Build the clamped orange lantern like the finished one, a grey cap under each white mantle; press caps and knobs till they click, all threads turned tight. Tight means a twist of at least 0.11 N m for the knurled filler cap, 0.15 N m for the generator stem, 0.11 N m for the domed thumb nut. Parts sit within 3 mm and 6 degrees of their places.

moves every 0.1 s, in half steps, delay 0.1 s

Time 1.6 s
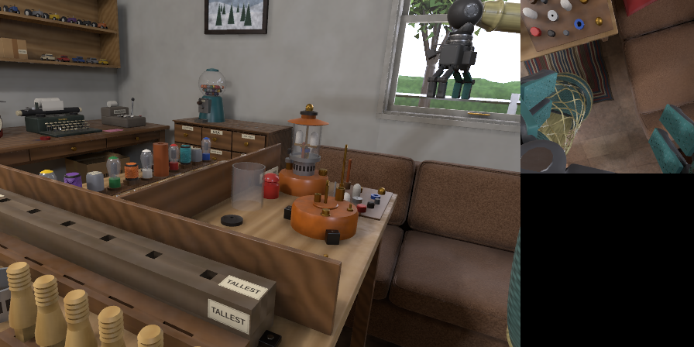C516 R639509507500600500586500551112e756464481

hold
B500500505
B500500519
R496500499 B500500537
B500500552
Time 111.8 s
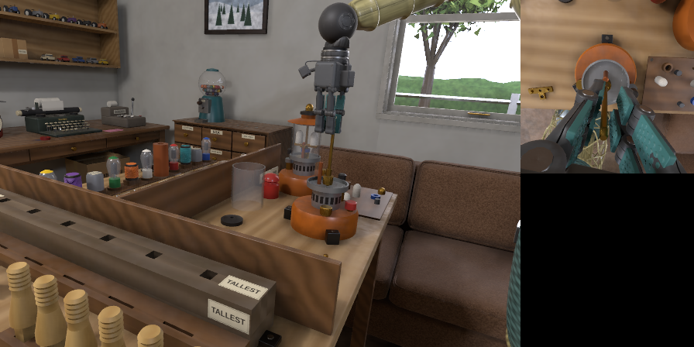C516 R543528458502600500558499581018e653431484

R496502484498384500500e492554553
R501500485500382500500e493552551
R505500485500382500500e494552546
R509500486500384500500e498552544
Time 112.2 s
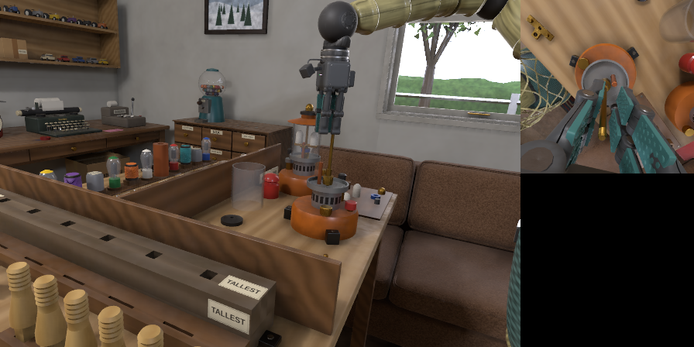C516 R542528455501600501475500597018e651443496

R509502488500384500500e499552541
R510500491498386500500e500550537
R513500493498388499500e502550536
R516500496500388500500e504550534
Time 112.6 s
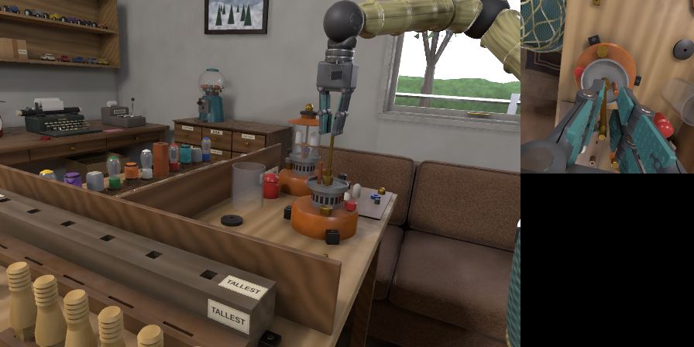C516 R544528453500600501410500544018e651454504

R514502499500388500500e503548532
R513500503500390500500e503548530
R512500506500392500500e504548528
R510500508500394500500e504546526
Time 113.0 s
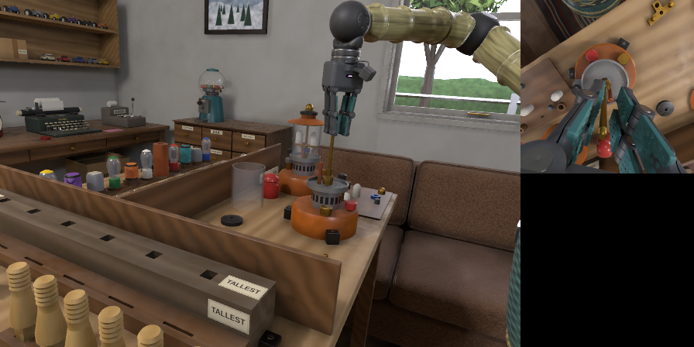C516 R547528453499600501407500463018e652464511

R510500508500394500500e502544524
R506500509500394500500e499544523
R503502512500396500500e498542519
R501502514500398498500e498540517
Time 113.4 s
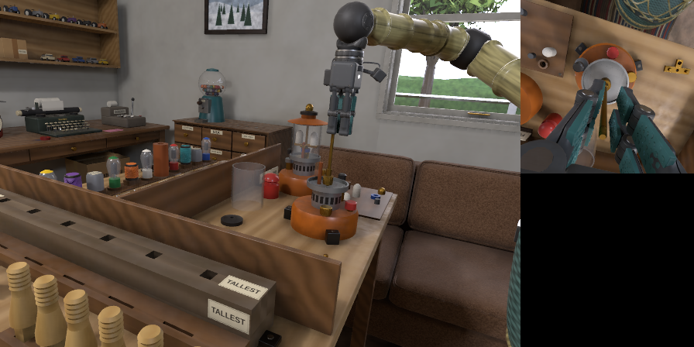C516 R549528455498600500461499408018e653474517

R499500513500398500500e493540516
R498500511500406500482e493536514
R497500505500442500500
R498500500500478500500
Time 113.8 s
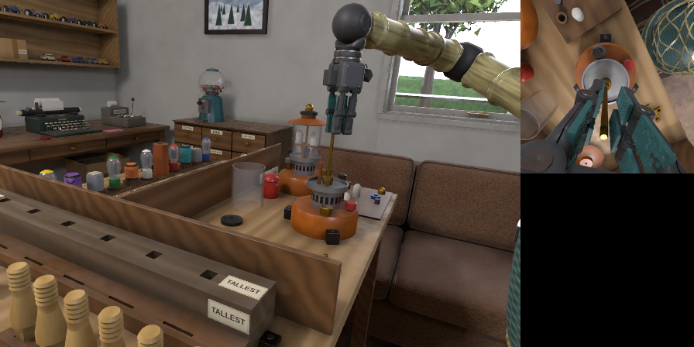C516 R549528458499600499534499406017e652483520

hold
R500498498500508500500
R501498494500544500500
R502498489500584500500e506470488
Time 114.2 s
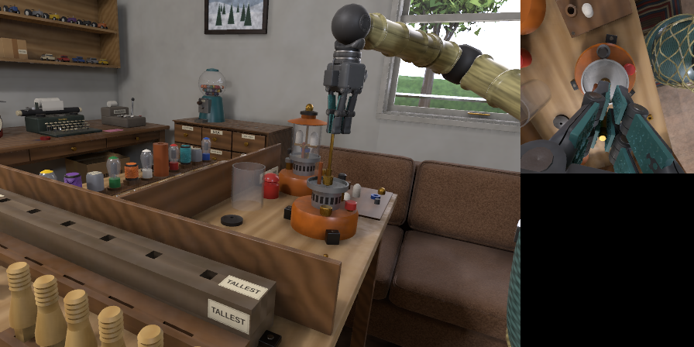C516 R549528458499600499541499409007e651483520

R499498486500602500500e505464485
R497498486500606500500e502460481
R495498487500606500500e499456480
R493498487500606500500e499454478
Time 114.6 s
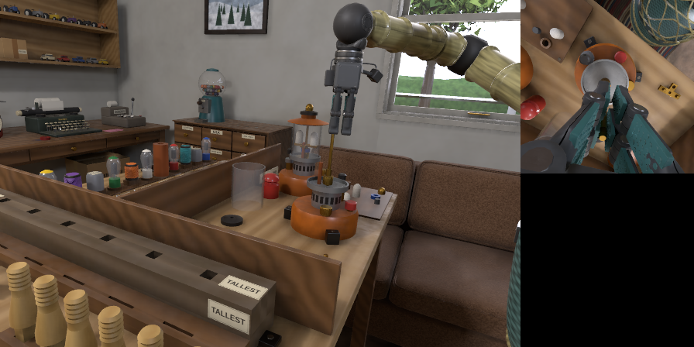C516 R549528455499600499474499403007e653476518

R489498490500606500500e496454476
R488498491502606500500e494456475
R486498493502606500500e496454472
R486498495500608500500e497452470
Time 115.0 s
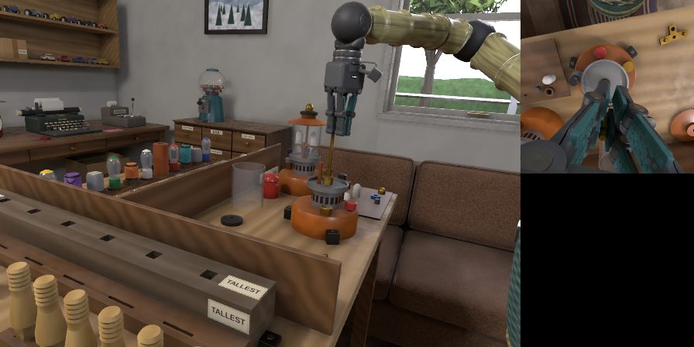C516 R548528453499600500413499451007e652467513

R485498497500610500500e497450468
R486498501502610500500e497450468
R486498503502610500500e496452466
R487498507502612500500e500450463
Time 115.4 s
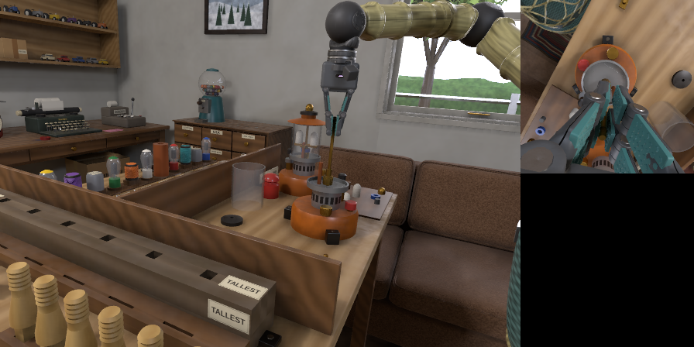C516 R545528453500600500404500529007e651456506

R488498509502614500500e501448459
R490498511502616500500e502446456
R493498512502616500500e504448456
R497498513502616500500e506448454
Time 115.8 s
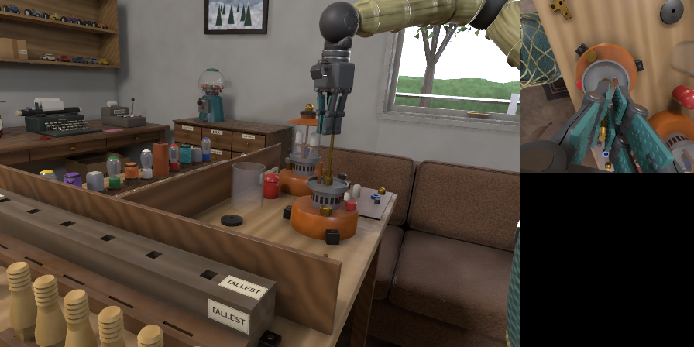C516 R542528455501600500459501591007e651446498

R499498515502616500500e507446449
R503498514502616500500e508444445
R507498511502614500500e507444441
R509498510502614500500e507444435
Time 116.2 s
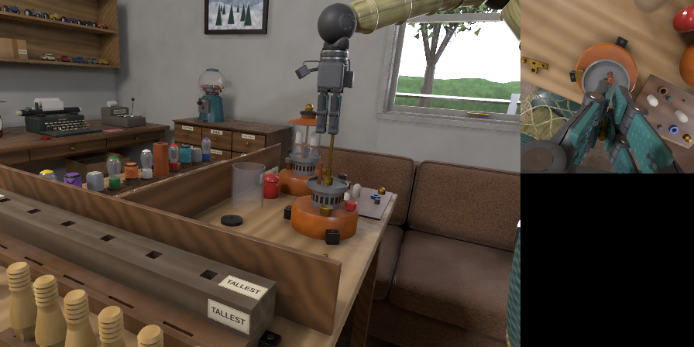C516 R542528458501600499543501590007e653435488

R510498508501616498500e504444429
R512498506501616498500e502442421
R513498503502616500500e500442414
R514498499502616500500e496444406
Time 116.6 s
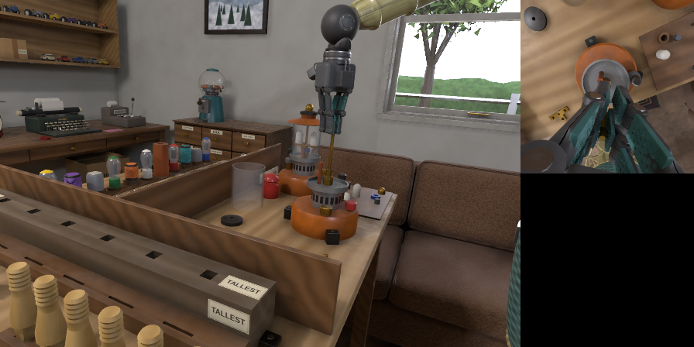C516 R545528460501600498596500527007e654423473

R513498495500616498500e490446398
R513498493500614498500e485450393
R510498489502616500500e479456386
R507498488501616498500e472462379
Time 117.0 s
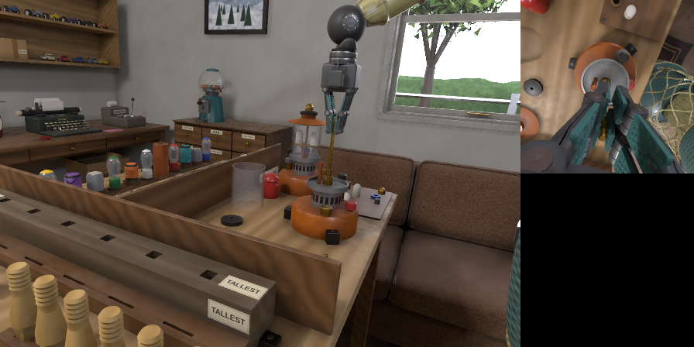C516 R548528459500600498583499444007e653412452

R505498486501616498500e466468374
R503498485502616500500e460476372
R501498485502608500500e459484378
R498498490500568500500e472494422
